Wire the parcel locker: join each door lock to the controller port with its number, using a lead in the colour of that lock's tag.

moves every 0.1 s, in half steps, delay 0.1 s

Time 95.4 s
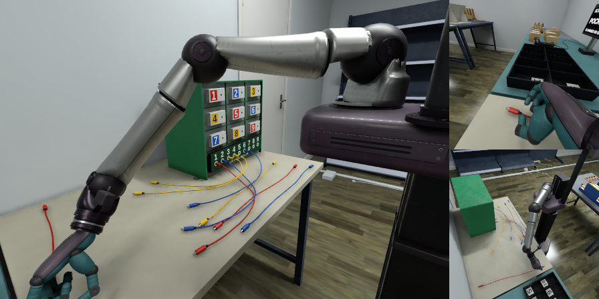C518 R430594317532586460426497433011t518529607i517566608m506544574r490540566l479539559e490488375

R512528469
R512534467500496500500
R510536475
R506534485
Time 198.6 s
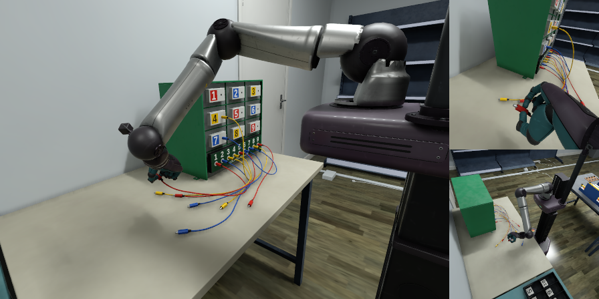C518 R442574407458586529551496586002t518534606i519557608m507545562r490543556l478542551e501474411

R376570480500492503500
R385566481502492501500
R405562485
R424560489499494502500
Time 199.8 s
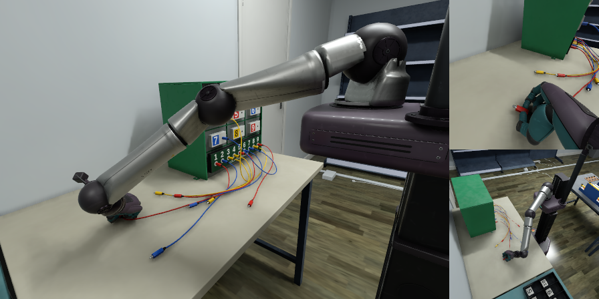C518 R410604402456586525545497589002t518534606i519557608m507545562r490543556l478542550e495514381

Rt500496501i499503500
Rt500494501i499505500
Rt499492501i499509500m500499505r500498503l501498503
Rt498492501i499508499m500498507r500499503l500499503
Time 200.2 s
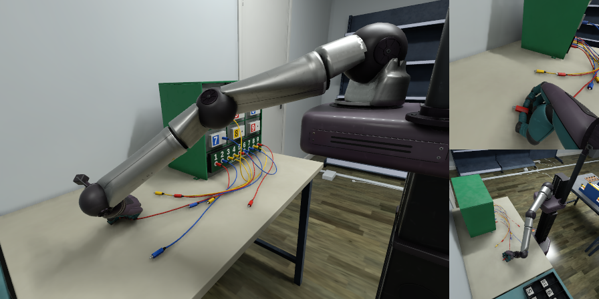C518 R410605402455586526545496589005t519532606i518560608m507545562r490543556l478542550e495515380

Rt498493501i500505500m500499508r500498507l501498506
R503498500t498495501i500501500m499500506r500500504l500499503
R503490500t498496501i500499500m499500505r500500504l501498504
R504478498t498497501r500500502l501499504
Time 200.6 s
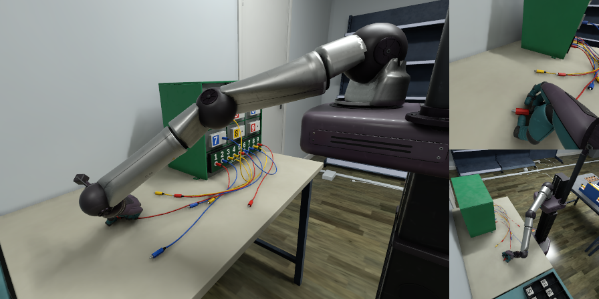C518 R410604402455586526545496589015t518526606i518567608m507544571r490541562l478540556e495515380

R507466497t498499500i500499500m500500502r500500502l501499503
R510458493t500504500r500500502
R518456488500500500500t501505500l500501501
R522458479r500499501
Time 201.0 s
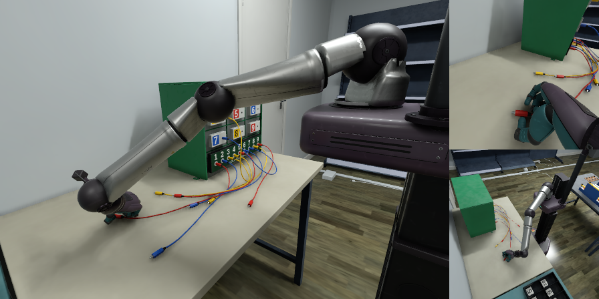C518 R411601401455586526545496589016t516524606i517566608m506543574r490541564l479538559e494510383

R522464479r500499501
R520472482
R513482489
hold
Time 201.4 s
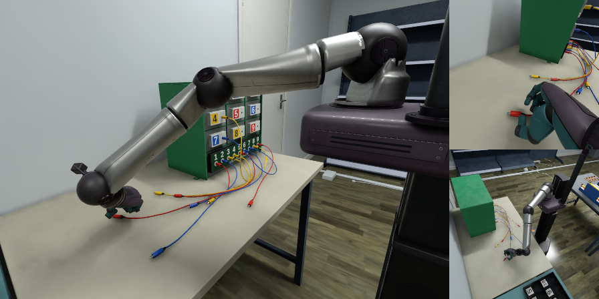C518 R414595398455586526545496589012t517528607i517566608m506544574r490540566l479539560e493503387

R506494499
hold
hold
hold
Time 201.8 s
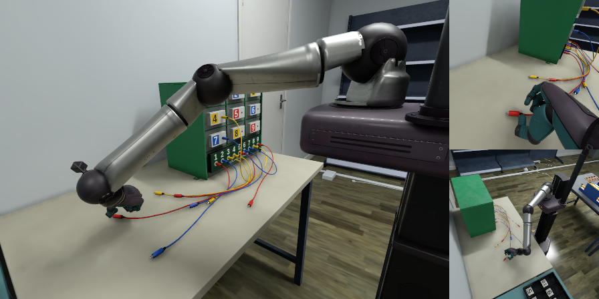C518 R414594397455586526545496589012t517528607i517566608m506544574r490540566l479539560e493501388

R502478501
R503456500500498500500
R504430501500490500500
R512420501500478500500
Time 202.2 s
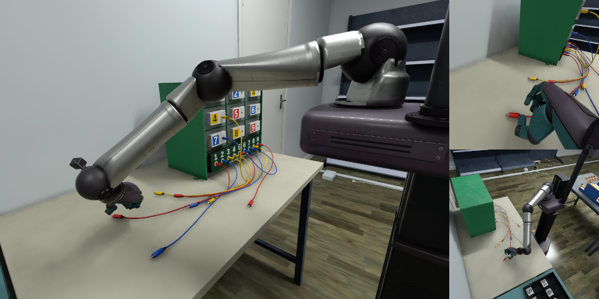C518 R414590397455586526544496590012t517528607i517566608m506544574r490540566l479539560e493499389

R516446502500464500500
R519488504500456500500
R515534503498460499500
R506560502498470499500
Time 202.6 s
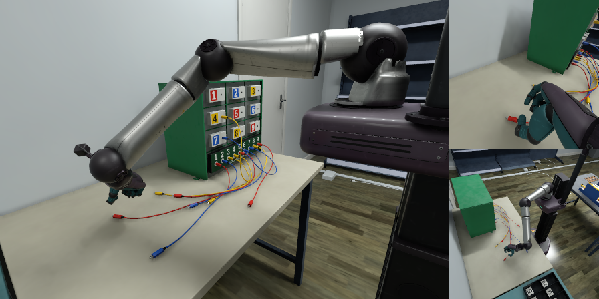C518 R416583397451586517527496596012t517528607i517566608m506544574r490540566l479539560e494487397

R500562500
R497552500499492502500
R499530502
hold
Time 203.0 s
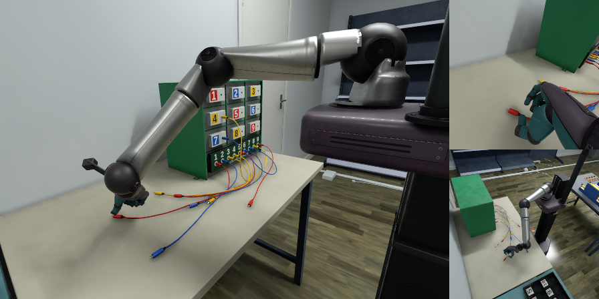C518 R416593397450586511517497599012t517528607i517566608m506544574r490540566l479539560e494491398

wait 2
R503498500
hold
R498502503
R489512509500504500500
R479524515501506498500
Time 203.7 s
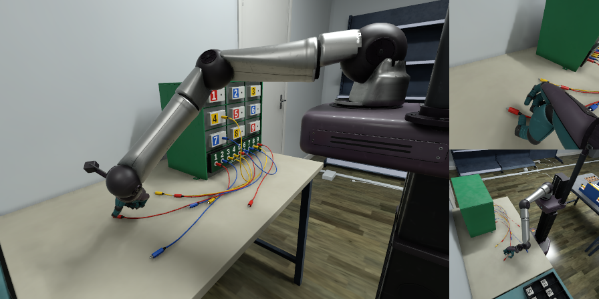C518 R416594397450586511517497599012t517528607i517566608m506544574r490540566l479539560e494492398

R476532517503508500500
R477534515
R485536511
R493532507
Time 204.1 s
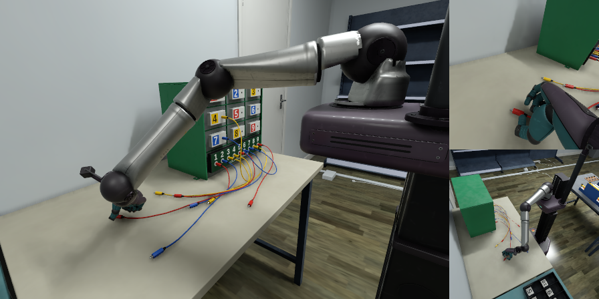C518 R412599400451586514520496598012t517528607i517566608m506544574r490540566l479539560e494499395

R499528502499502502500
R502520501
R503516500
R503510500500500500500
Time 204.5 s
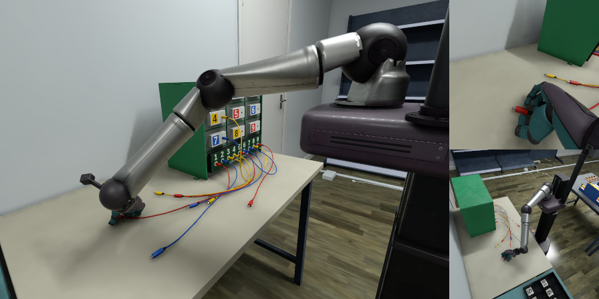C518 R410604401450586514521496598012t517528607i517566608m506544574r490540566l479539560e494505392

R502508501
hold
hold
Rt499503501i500495500
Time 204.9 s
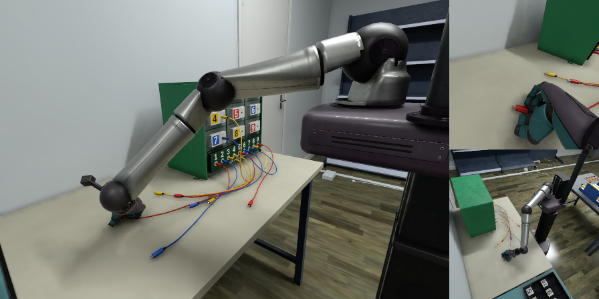C518 R410605401450586514521496598011t518529605i517566608m506544574r490540566l479539560e494506392

R504506501
hold
Rt499502501i501495500
Rt499502501i501495500
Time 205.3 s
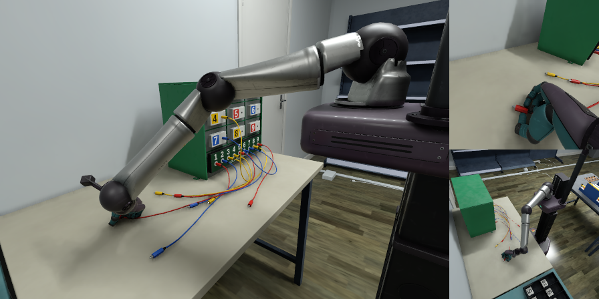C518 R410605401450586514521497598007t519531605i518562608m506544574r490540566l479539560e494506392

Rt499498501
Ri500495500
Rt499501500i500498499
Rt499505499i501496498m500500498r500500498l500500498
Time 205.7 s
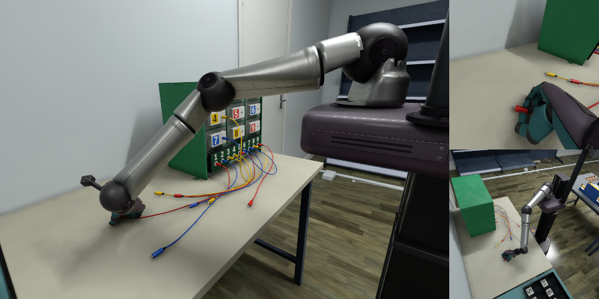C518 R410605401450586514521496598004t519531605i519557608m506544574r490540566l479539560e494506392

Rt499510497i501493496m500500497r500500497l501500497
Rt499509497i501492496m500500497
Rt499509497m500500497r500500497l501501497
Ri502491496m500500497r500500497
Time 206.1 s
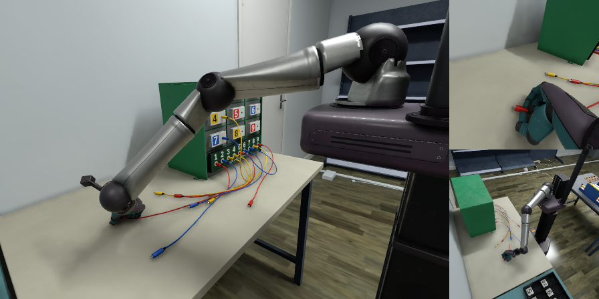C518 R410605401450586514521496598001t519534605i519556607m506544571r490540563l479539557e494506392

Rm500500497l500500498
Rm500500497r500500497l500500498
hold
R504502501t499511495i501489494m500500497r500501497l500501498
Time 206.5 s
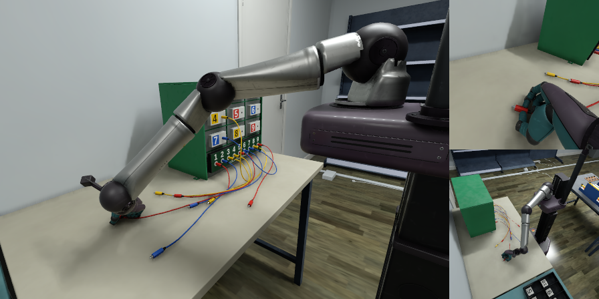C518 R410605401450586514521496598001t519534606i520556608m506544568r490540560l479540555e494506392

R504492501t500514493i502486492m500500497l500501498
R504478501t500515492i502485491r500501498l500501498
R504464501m500501498r500501498l500501498
R504448501t500511495i502489494m500501498
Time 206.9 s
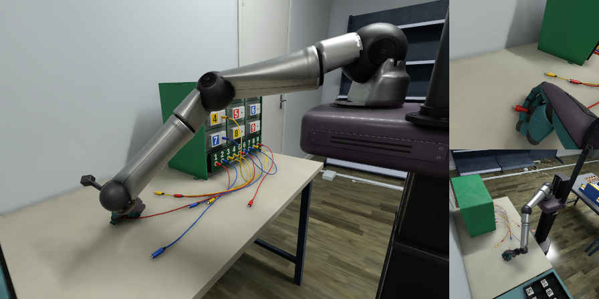C518 R410604401451586514521496598001t519534606i519556608m506544564r490541557l478541552e494505392

R511430498500498500500t500507497i502493496r499501499
R524418495500496500500r499502499
R563418484500488500500i501493496
R608432477500482500500e522392568
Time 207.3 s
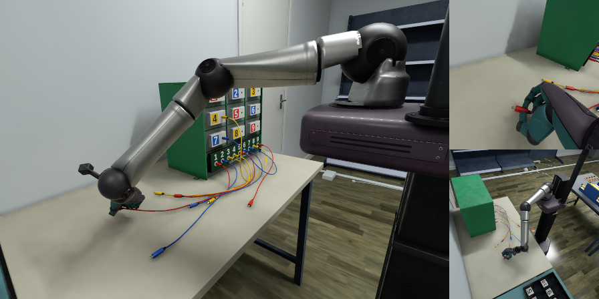C518 R411594400450586513520496598001t518534606i520556608m506545563r490542556l478542551e494496396

R648448469500474500500t501509495i501491495e530396571
R668458468500472500500t501511494i502490494
R672454476500476500500t501512494i502488494
R670442490500482500500t501514493i502487493
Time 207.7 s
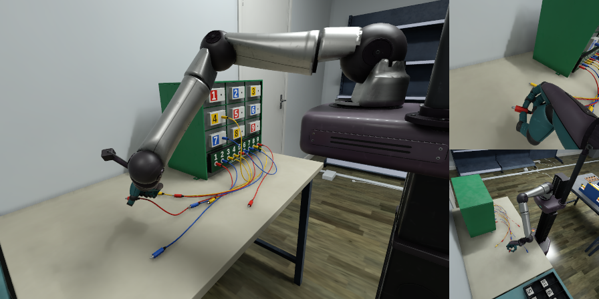C518 R431585396449586508508496600001t518534606i519556608m506545562r490543556l478542551e498478407

R662424511t501515492i502486491
R652408528500500500500t502516491i499485490
R638392548498508499500e577390551
R624382560498516499500e591384551
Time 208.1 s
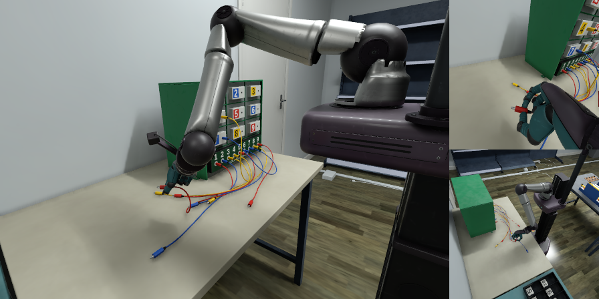C518 R457574395448585504501496600001t517534607i520556608m506545562r490543556l478542551e506463414

R615376570500520500500
R607372574500524500500
R604370578500526500500
R600368580501526498500
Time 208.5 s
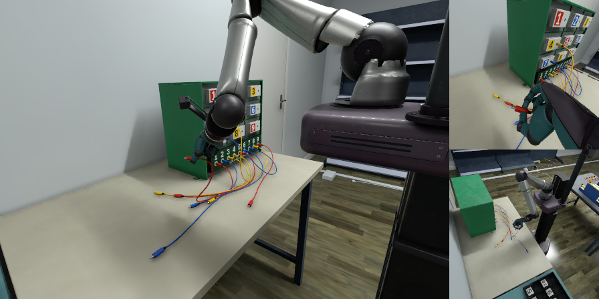C518 R476554406449585508510497599001t517534607i520556608m506545562r490543556l478542551e522443422

R600370580501526498500e674360468
R600370580500526500500e687364435
R599376579500526500500e689374399
R595382581500526500500t503515491i502487491
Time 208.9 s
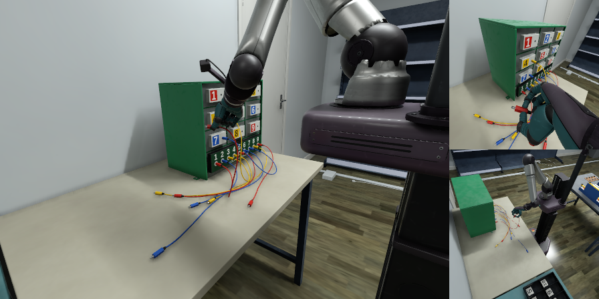C518 R492533419451586516524496597001t517534607i520556608m506545562r490543556l478542551e548420418

R592392591501528498500t503511494i501491494
R588404608501534498500t502508496i500494496
R575432628500538500500i501494497
R560462647500542500500
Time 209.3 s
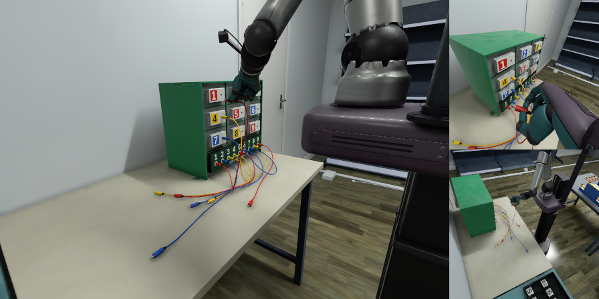C518 R507516434454586523539496592001t519534606i519556608m506545562r490543556l478542551e574403393

R539492651500542500500
R518512646500538500500i501492496e493538633
R498520626503530500500t501510495i502491495
R476520606503522500500t501511494i502489494
